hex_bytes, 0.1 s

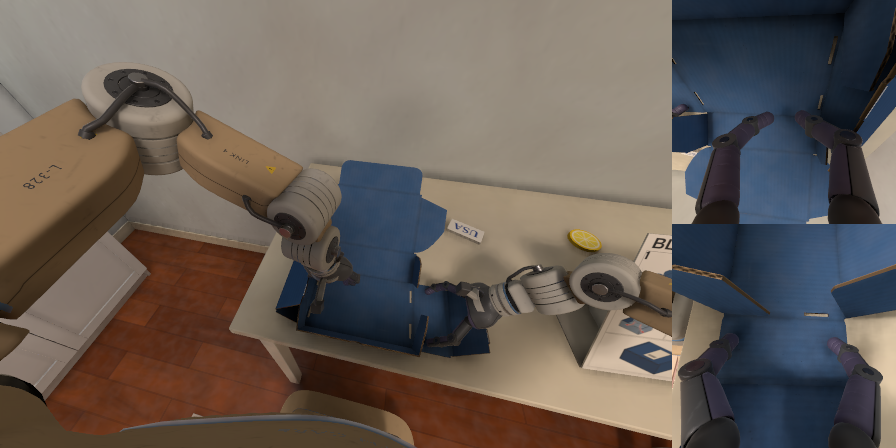R 220 576 228, -61 78 13, 20 0 98, 106, tips 0 -62 146, 0 60 146. L 1 511 282, 16 95 27, -97 11 20, 24, tips 0 21 146, 0 -19 147. Base. Camera 1373, 0 75 67, 100 0 0

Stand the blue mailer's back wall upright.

80080080080080080027C8008008008008008007FE8787F67F17FF80FCE6800800800800800800800800800
